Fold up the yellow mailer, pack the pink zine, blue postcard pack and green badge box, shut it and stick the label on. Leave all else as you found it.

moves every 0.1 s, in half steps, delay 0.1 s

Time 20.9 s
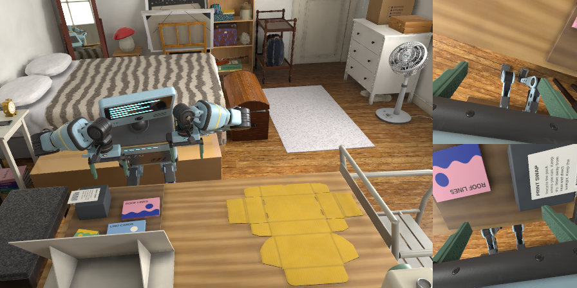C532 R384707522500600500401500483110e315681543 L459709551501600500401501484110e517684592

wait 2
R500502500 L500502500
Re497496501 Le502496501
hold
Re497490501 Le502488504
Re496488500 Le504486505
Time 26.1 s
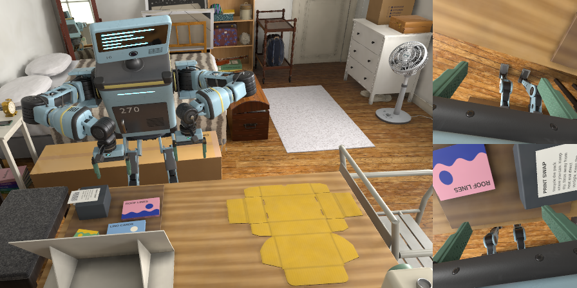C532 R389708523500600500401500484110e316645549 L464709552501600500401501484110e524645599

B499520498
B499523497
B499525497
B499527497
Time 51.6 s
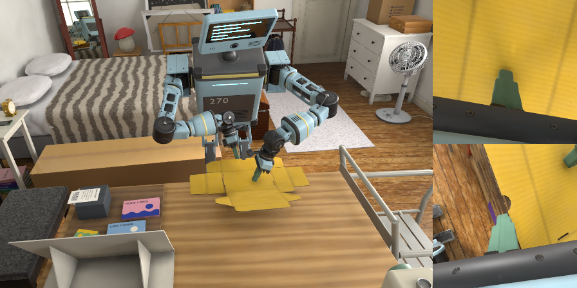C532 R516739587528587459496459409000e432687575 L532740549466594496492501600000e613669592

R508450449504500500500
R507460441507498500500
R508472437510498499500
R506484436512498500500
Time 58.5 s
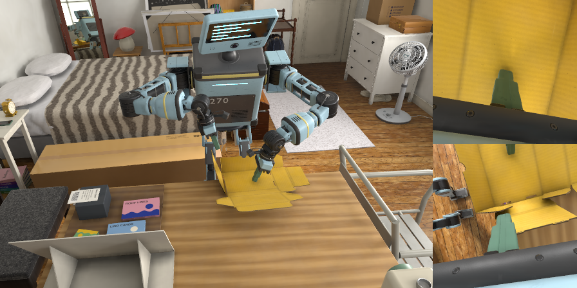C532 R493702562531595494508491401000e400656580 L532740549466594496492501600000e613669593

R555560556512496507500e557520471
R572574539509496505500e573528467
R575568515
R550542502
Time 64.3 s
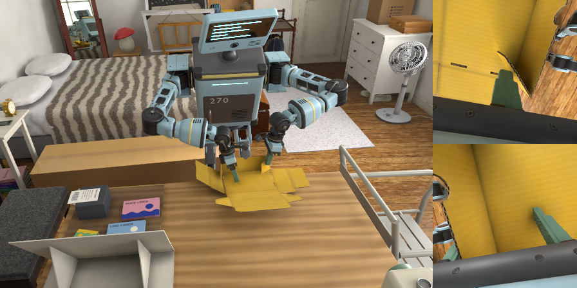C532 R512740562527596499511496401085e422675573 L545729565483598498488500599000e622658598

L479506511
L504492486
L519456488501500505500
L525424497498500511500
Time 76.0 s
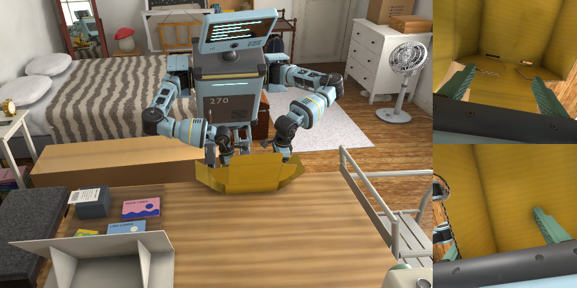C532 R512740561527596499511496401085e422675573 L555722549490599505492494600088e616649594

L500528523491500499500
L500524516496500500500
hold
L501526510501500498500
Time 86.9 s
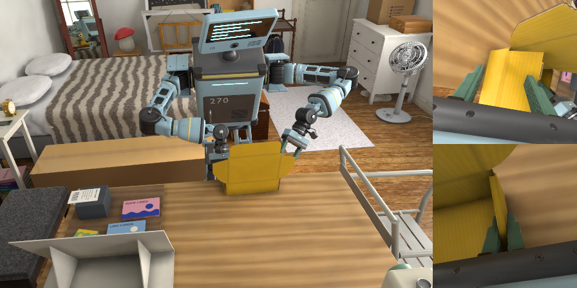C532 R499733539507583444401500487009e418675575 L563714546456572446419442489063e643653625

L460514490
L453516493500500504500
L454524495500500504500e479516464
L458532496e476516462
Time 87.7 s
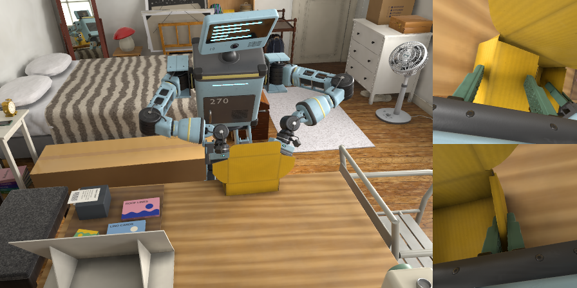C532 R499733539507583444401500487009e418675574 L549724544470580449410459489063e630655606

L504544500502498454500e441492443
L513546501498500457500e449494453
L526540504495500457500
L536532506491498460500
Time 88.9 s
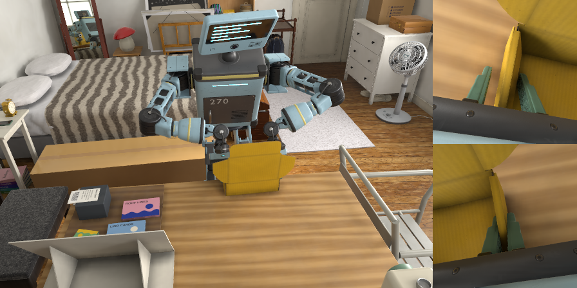C532 R499733540508583444401500487009e418675574 L554735545507583444401500487034e617655594

hold
L503502499
hold
hold
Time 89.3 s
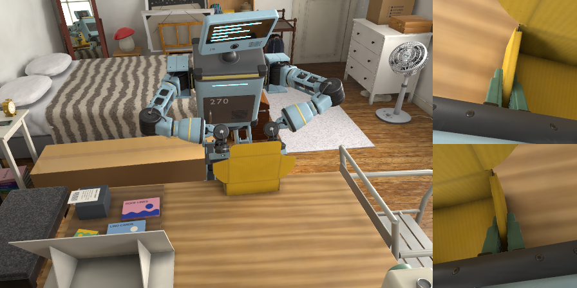C532 R499733540508583444401501487009e419676574 L555734545507583444401500487008e617655594

R476500474 L476502474
R451498449502502501500e463484511 L452500448500502500500
R439496438e460480513 L441498434
R442496437e465482512 L443496435499502502500
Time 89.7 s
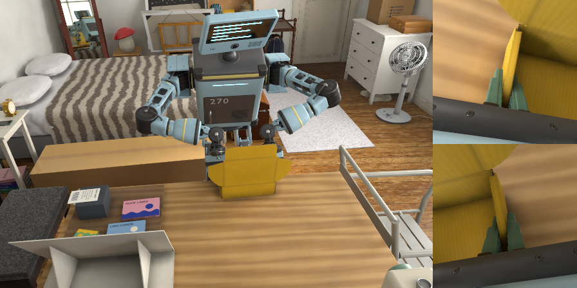C532 R491733531507583444401501488009e412673576 L547734536507583445401501488008e609655589

R445494441e468486511 L447494437499502502500
R445494441499502502500e470488510 L445494436
R445496441500504500500e476490509 L446494435497504501500
R443498440 L444498434
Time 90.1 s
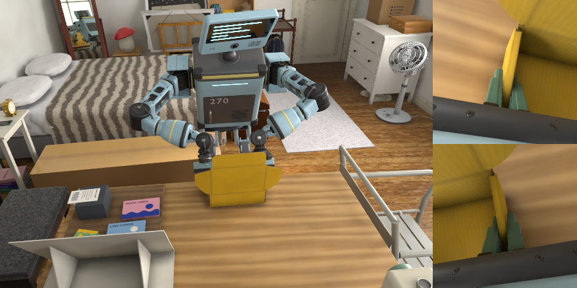C532 R479732518506583444401500489009e406671578 L535734522506583445401500489008e596657583

R443500440 L443498435
R445502441 L445500436497502501500e429514483
R444502443502502501500 L446502435e424512487
R444502443 L446502435497502501500
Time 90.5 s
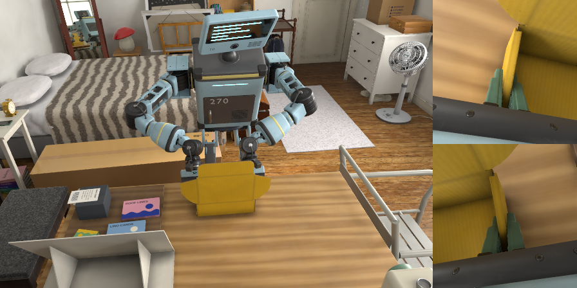C532 R469732507506583444400501490009e403670580 L525734511506583445400501490008e584659580

R444504443500502500500 L446502435497502501500
R448508447500502500500 L449504437497502501500
R465512465 L466510456
R486522485 L485520479
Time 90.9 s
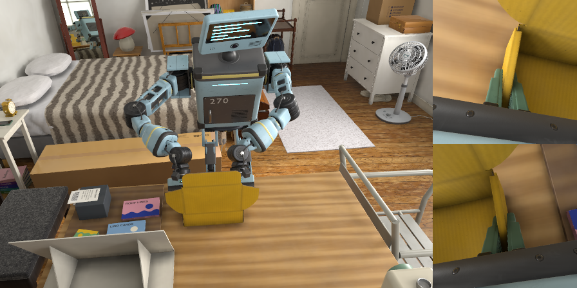C532 R457733495505582444400501492009e402670580 L513734498505583445400501492008e566664579

R498534496 L496520491
R498546499502500501500
R498558499e509518496
R498568499503498502508
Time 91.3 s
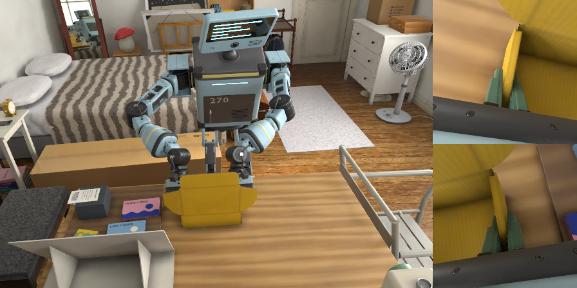C532 R457733494505582442400501493010e403671580 L513734497505583445400500492008e562667579

R497564501
hold
hold
hold
hold
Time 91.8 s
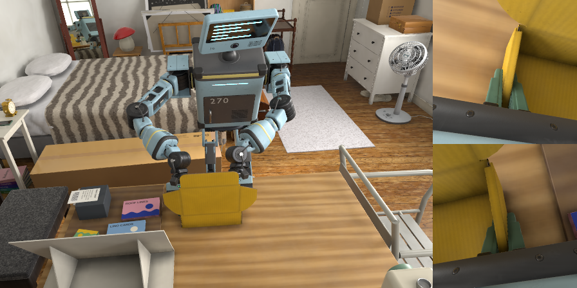C532 R457738494505583445400500492010e404672580 L513734497505583445400500492008e562667579

R498538496499500502521
L497518493
hold
L497516493
R499536495
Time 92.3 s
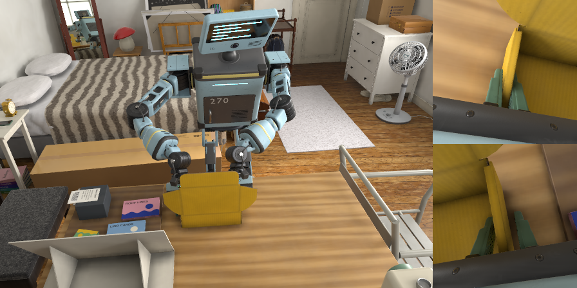C532 R457738495504584446400500492031e404672579 L513734497505583445400500492008e562667579

L497514493
L497512493
hold
R497526493 L497520493
R498516492 L497528493
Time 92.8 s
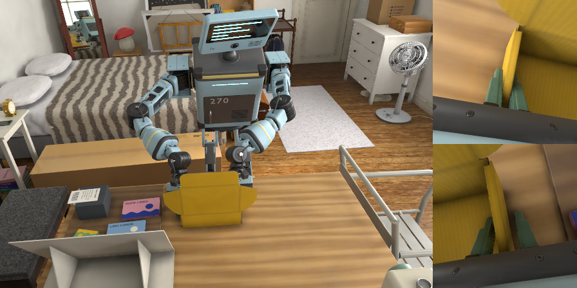C532 R457738495504584446400500492031e405672579 L513734497505583445400500492008e562667579

R499508490 L497538493
R499498490 L497548493
R500490488 L499556495
R502486489 L498560496502500501508
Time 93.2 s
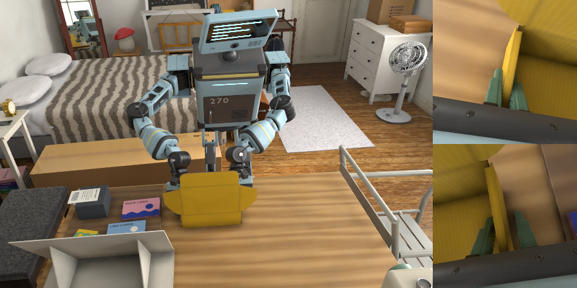C532 R456737494504583445400500492031e404672579 L513735497505583444400501492009e562668579

L499552497
R500498496
hold
hold
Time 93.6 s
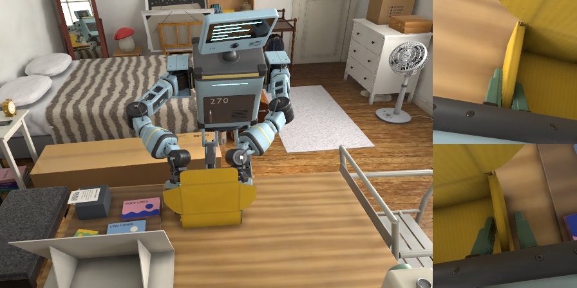C532 R456734494504583444400500492031e404671580 L513738497505584446400500492009e561669579

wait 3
R500506496
R500508493
R500510493
hold
hold
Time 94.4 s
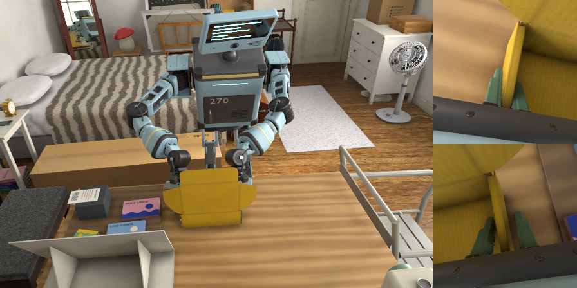C532 R456735493504583444400500492031e404671579 L513738497505584446400500492009e561669579

hold
R501484503507498500500 L499540495495500501521
R500466512513498501500
R498458515516500500500e494466499 L500540496496500500500
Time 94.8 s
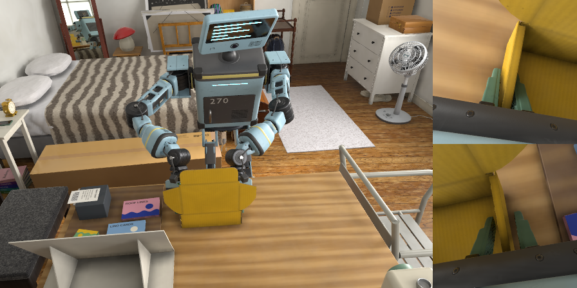C532 R456731495504585448400500492031e403669579 L512738497504584446400499492029e561669579

R497460517518500501500
R496458519518500501500
R497462521517496503500
R490468529516488505500 L501528494
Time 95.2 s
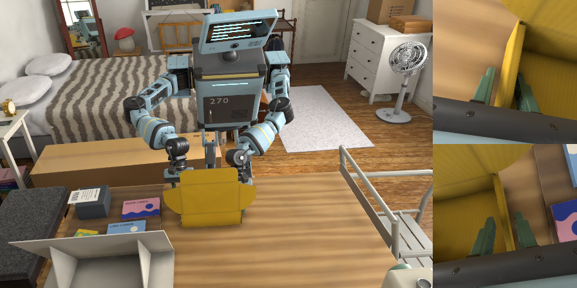C532 R456723499504590457400500491031e403664579 L512738497504585447400499492030e561669579

R482474538514482504500 L501514494e500498500
R474482547513474506500 L501500494
R471492552510468506500 L502482497494500499500
R470496557508466507500e455486531 L501454510504500500500
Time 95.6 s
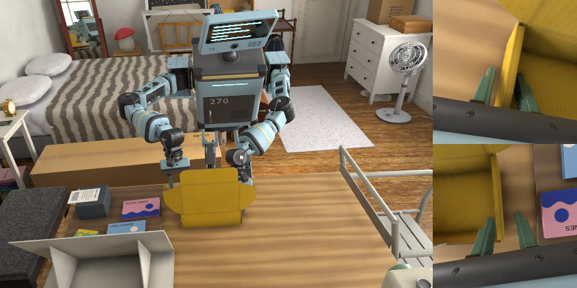C532 R451717510506594467404497472031e394660584 L512737497504584446400500492030e562667579

R469494559508466507500 L499428525518500501500
R468494560509466508500 L503420537522508502500
R468496560509466508500 L510424546521518503500
R469498559508466507500 L524442549511534504500e584454504
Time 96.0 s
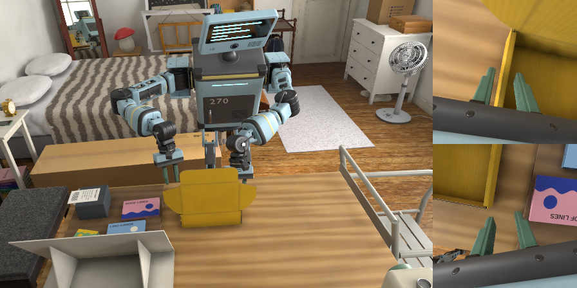C532 R444716522508596474415493449031e385658592 L513721504500591458400499498030e570657578

R469496559509464508500 L535462551501550505500
R469496559509466508500 L541474555495560509500
R469496559510466506500 L545476557494566510500
R467494559509466505500 L547476558491568511500
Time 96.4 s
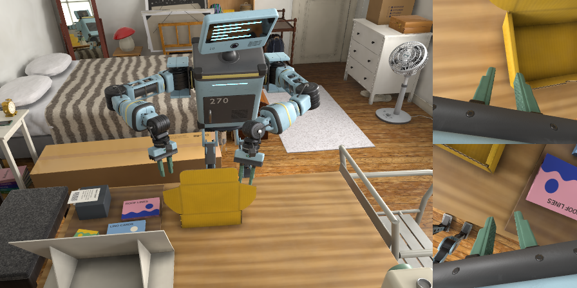C532 R438715534508598481429492430031e379657598 L520714514482590460406495533030e588653581

R467494559508466507500 L546476560491568511500e608506546
R468494558508466507500 L546476560491566511500e593512547
R467494559509464508500e475492538 L547476561491566511500e586518552
R467494559509464508500 L549476562491568511500e576522553
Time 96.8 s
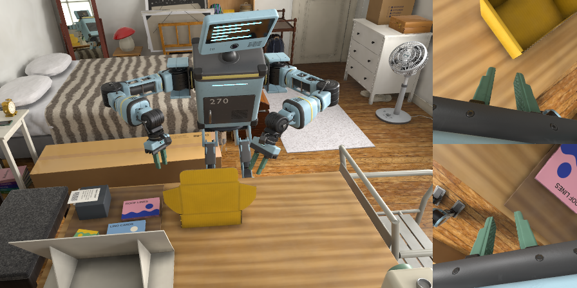C532 R431713546507599488450493414031e373657606 L530708527457585470433493574030e611654590

R468494558509466508500 L550474560491568511500e563522550
R467496559509466508500 L549478562491566511500e554524546
R467494559508466507500 L549478562491566511500e542522539
R467494559509466505500 L551478563492566509500e533518534
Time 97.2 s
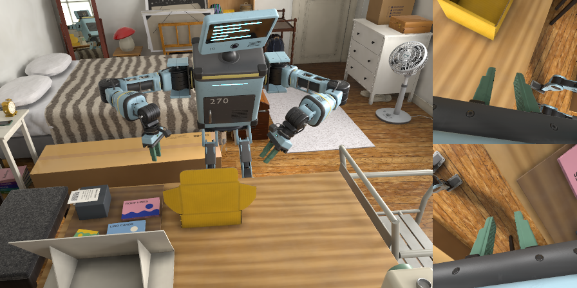C532 R423712559503600495474496403031e368655615 L540703540441580490477496597030e625659601

R470494554509468505500 L548478559492562509500e524514526
R480498533506480506500 L531488537494540506500e514508515
L512496512
hold
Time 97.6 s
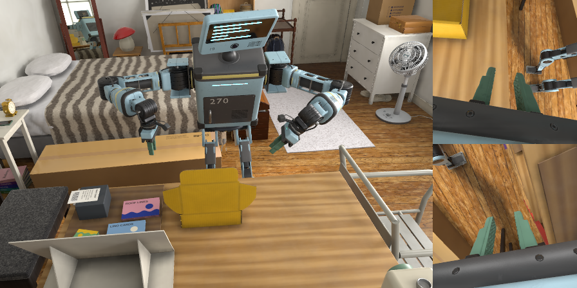C532 R418711568500600500493500400031e364656624 L548699550436577508513501599030e631661607

hold
R500500500
hold
R501498503
R500496504 L501502503
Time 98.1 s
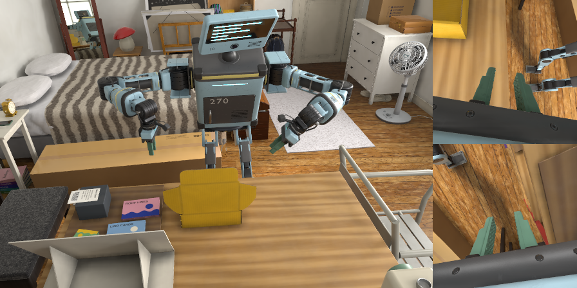C532 R418711568500600500492500400031e364656623 L549699550436577508513500599030e631661607

hold
hold
L500500500
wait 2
B502498502
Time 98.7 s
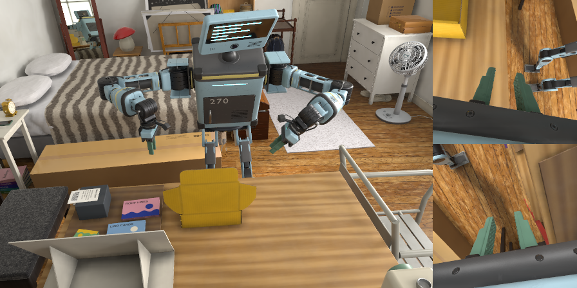C532 R418710568500600500492500400031e364656624 L549699551436577508513500599030e631661607

B508493506
B516486511
B523480516
B529474521
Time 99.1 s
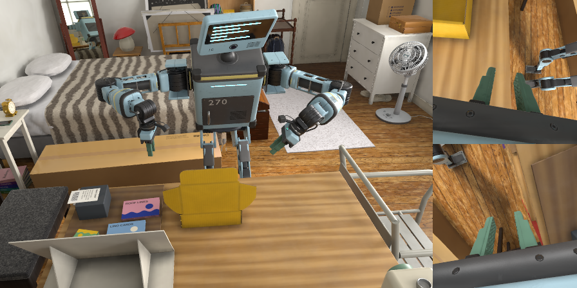C532 R417710562499600500495500400031e362656618 L548699547436577507511500599030e630661606

B534470524
B538468526
B540467528
B540467528
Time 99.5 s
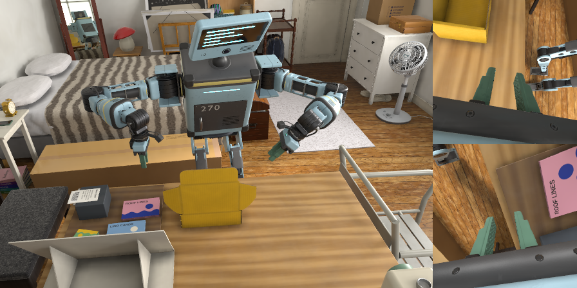C532 R413710536500600500503500400031e354656585 L545699532436577501502500600030e621661597

B538468527
B535470525
B530473522
B525478518
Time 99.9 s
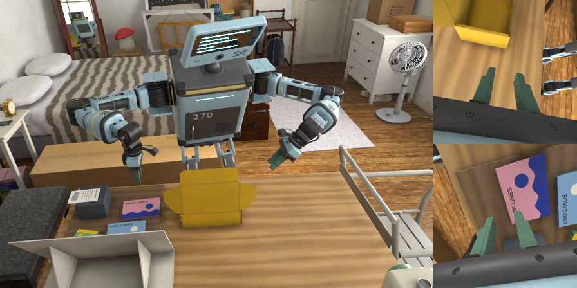C532 R412711513500600500511500401031e349656558 L544699519436577497495500600030e615661590

B519484513
R502498504 B511490508
hold
hold
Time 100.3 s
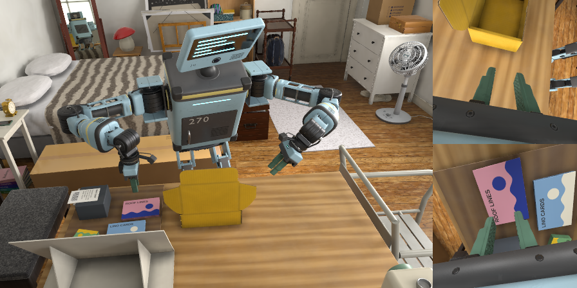C532 R412711505500600500513500401031e348656548 L544700514436577495492500600030e612661587

hold
hold
hold
hold
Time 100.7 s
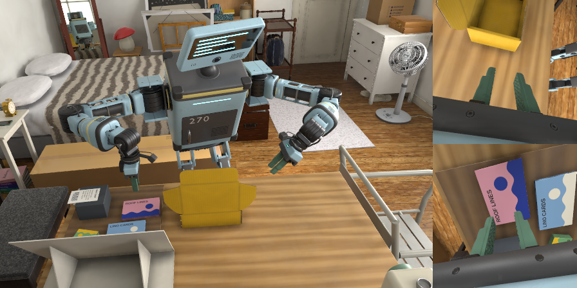C532 R412710506500600500513500401031e348656548 L544699515436577495492500600030e613661587

hold
R500502500500500500540
R500518500500500500540
R502534501500500500540
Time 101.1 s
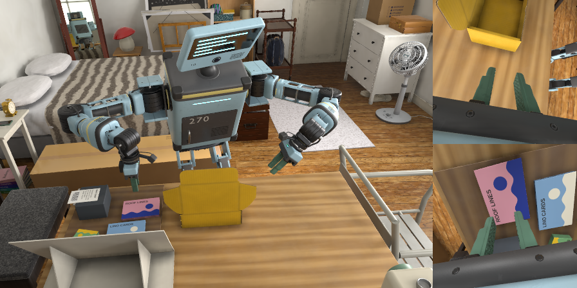C532 R412712505500600500513500401045e348656548 L544699515436577495492500600030e613661587

R502542501500498500540
R502542501500498500540
R502542501500500500537
R502540501
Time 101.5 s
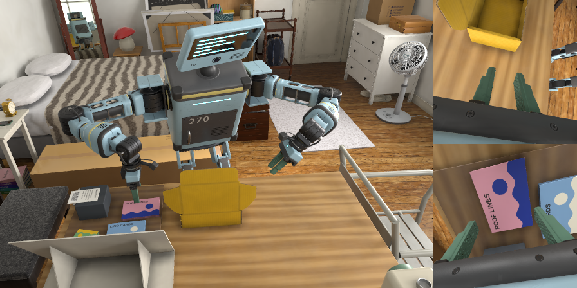C532 R413721506500600500514500401102e348658547 L544699515436577495492500600030e613661587

R502524501
R500508500500498500500
hold
hold
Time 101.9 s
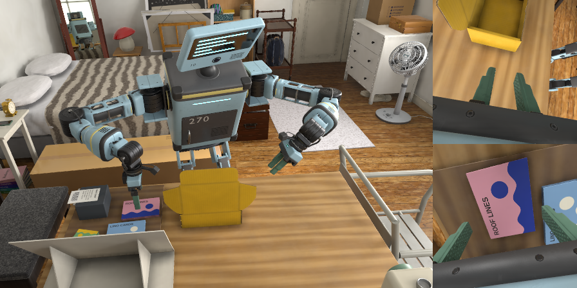C532 R413724506500600500515500401110e349659547 L544699515436577495492500600030e613661587

R500538500
R500574500
R499576502
R498550499
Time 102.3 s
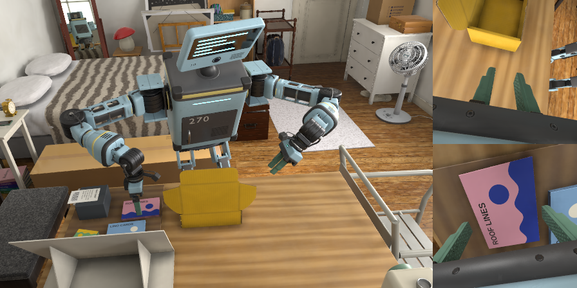C532 R413736506500600500515501401110e350662546 L544699515436577495492500600030e613661587

R500524500
hold
hold
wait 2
R501500498498500499497
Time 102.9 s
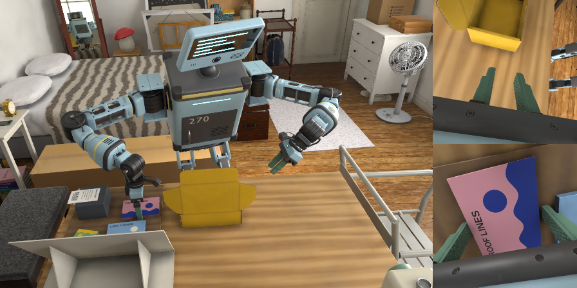C532 R413739506500600500515500401110e350663545 L544699515436577495492500600030e613661587

hold
R498500499500500500497
hold
R500500500500500500497
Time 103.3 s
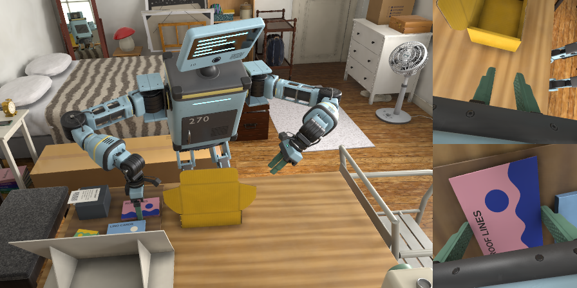C532 R413739506500600500515500401105e350663545 L544699515436577495492500600030e613661587

hold
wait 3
R500460500
R503418499
R510398499e495468504
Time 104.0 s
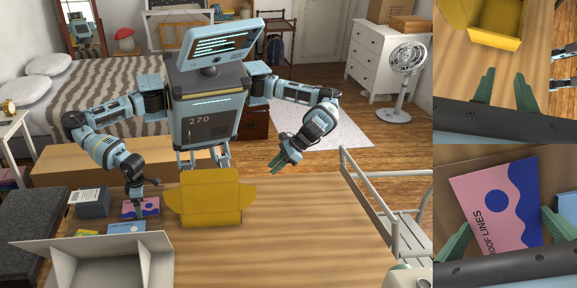C532 R413733505500600500515500401105e349661547 L544699515436577495492500600030e613661587

R524406498e507472488
R559432498500502500500
R592462499502504501500
R611482497502506501500
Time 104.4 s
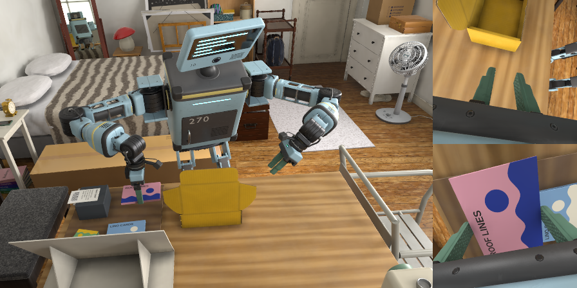C532 R419717506500600499514499401105e351657543 L544699515436577495492500600030e613662587

R616494497
R618500498500504500500e591492422
R616500497498504499500e595490431
R614500496498504499500e600492439
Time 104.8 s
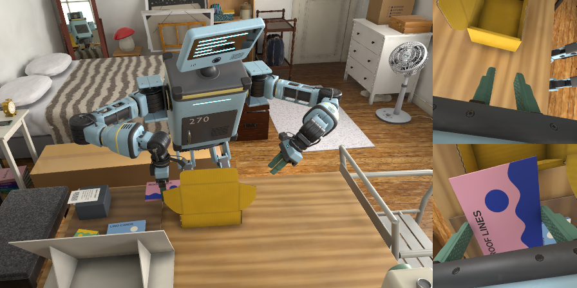C532 R447715505500600500510500401105e375655521 L544699515436577495492500600030e613661587

R610500496500504500500
R605504493
R598508489498502499500
R590516486
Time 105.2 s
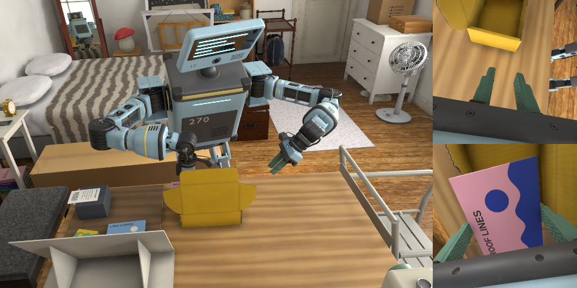C532 R468715504499600500508500400105e391655513 L544699515436577495492500600030e613662587

R580516483e580506483
R549510488
R516502496
hold
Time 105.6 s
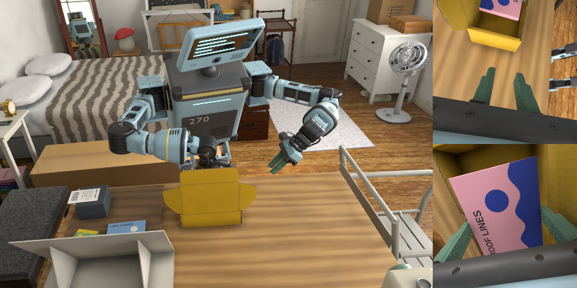C532 R484718502499600500507500400105e407656510 L544699515436577495492500600030e613661587

hold
hold
R501500498
R500514500
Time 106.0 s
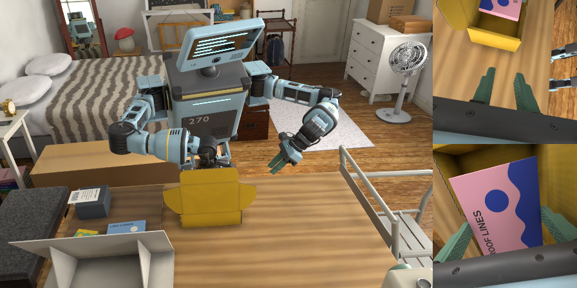C532 R484718502500600500507500400105e407656510 L544699515436577495492500600030e613662587

R500538504
R500556504
R499566502
R500564500
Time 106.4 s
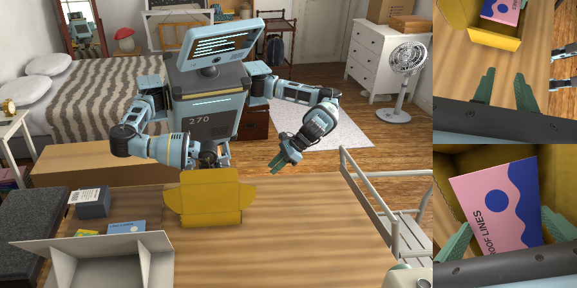C532 R484726502500600500507500400105e408662510 L544699515436577495492500600030e613662587

R499556502e506524501
R500546500e506516501
R500536500
R500524500
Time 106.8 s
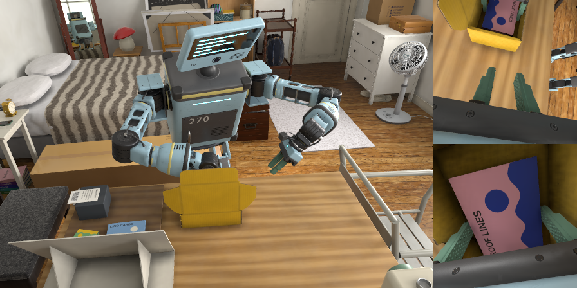C532 R484737502500600500507500400105e409666510 L544699515436577495492500600030e613661587

R500510500
hold
hold
R500502500500500500505
hold
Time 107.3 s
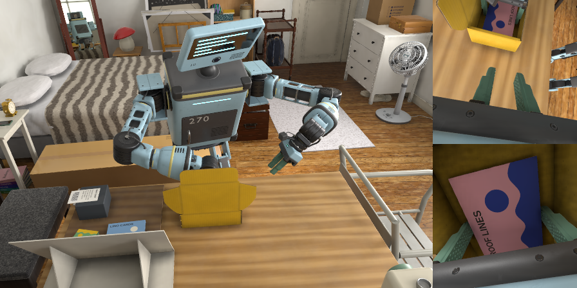C532 R484740502500600500507500400105e409667510 L544699515436577495492500600030e613661587

hold
hold
hold
hold
R500456500
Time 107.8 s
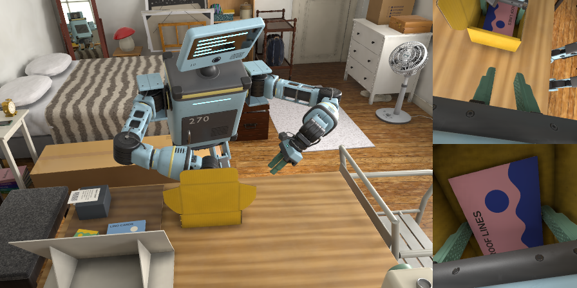C532 R484740502500600500507500400110e409668510 L544699515436577495492500600030e613661587

R500414500
R498394499
R491402504e488446500
R454430510
